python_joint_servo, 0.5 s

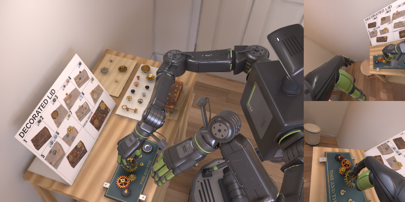R joints 85 14 -85 82 -124 65 -125, 578 53 56, 0 8 -100, 94 34 3, 5, tips 14 35 124, 24 53 125, 6 58 125, -10 43 56, -22 42 51. L joints 117 50 -73 104 -95 103 -124, 459 229 326, 0 0 -100, -100 -8 0, 96, tips 15 12 123, 21 -106 124, 4 -106 125, -13 -107 122, -28 -104 102. Torso joints 352. Base. Camera 594 633 1148, -10 -62 -78, -99 15 1
right.servo_j([1.475, 0.246, -1.476, 1.432, -2.159, 1.132, -2.187])
right.gripper.move(0.005)
right.move_thumb(0.014, 0.035, 0.124)
right.move_index(0.024, 0.053, 0.125)
right.move_middle(0.006, 0.058, 0.125)
right.move_ring(-0.010, 0.043, 0.056)
right.move_little(-0.022, 0.042, 0.051)
left.servo_j([2.049, 0.877, -1.277, 1.817, -1.665, 1.796, -2.167])
left.gripper.move(0.096)
left.move_thumb(0.015, 0.012, 0.123)
left.move_index(0.021, -0.106, 0.124)
left.move_middle(0.004, -0.106, 0.125)
left.move_ring(-0.013, -0.107, 0.122)
left.move_little(-0.028, -0.104, 0.102)
torso.move(0.352)
base.move(0.000, 0.000, 0.000)

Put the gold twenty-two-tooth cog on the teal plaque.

right.servo_j([1.468, 0.245, -1.472, 1.423, -2.148, 1.130, -2.185])
right.gripper.move(0.000)
right.move_thumb(0.013, 0.043, 0.122)
right.move_index(0.023, 0.053, 0.125)
right.move_middle(0.006, 0.051, 0.122)
right.move_ring(-0.010, 0.043, 0.055)
right.move_little(-0.021, 0.041, 0.052)
